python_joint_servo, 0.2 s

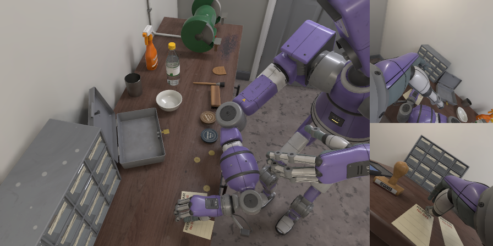R joints 92 12 -87 74 -12 -99 104, 668 -108 24, 50 -40 -77, 60 -48 64, 19, tips 16 31 124, 21 65 126, 4 64 125, -12 65 122. L joints 99 31 -19 117 -105 84 -92, 489 29 430, -4 -90 -44, -100 4 2, 96, tips 15 12 123, 21 -106 124, 4 -106 125, -13 -107 122. Torso joints 364. Camera 850 128 858, -40 -50 -77, -78 63 0
right.servo_j([1.600, 0.214, -1.518, 1.287, -0.203, -1.724, 1.807])
right.gripper.move(0.019)
right.move_thumb(0.016, 0.031, 0.124)
right.move_index(0.021, 0.065, 0.126)
right.move_middle(0.004, 0.064, 0.125)
right.move_ring(-0.012, 0.065, 0.122)
left.servo_j([1.733, 0.541, -0.336, 2.045, -1.831, 1.470, -1.613])
left.gripper.move(0.096)
left.move_thumb(0.015, 0.012, 0.123)
left.move_index(0.021, -0.106, 0.124)
left.move_middle(0.004, -0.106, 0.125)
left.move_ring(-0.013, -0.107, 0.122)
torso.move(0.364)

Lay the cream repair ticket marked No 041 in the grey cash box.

right.servo_j([1.586, 0.177, -1.518, 1.296, -0.216, -1.771, 1.802])
right.gripper.move(0.024)
right.move_thumb(0.016, 0.026, 0.125)
right.move_index(0.021, 0.064, 0.125)
right.move_ring(-0.012, 0.066, 0.122)
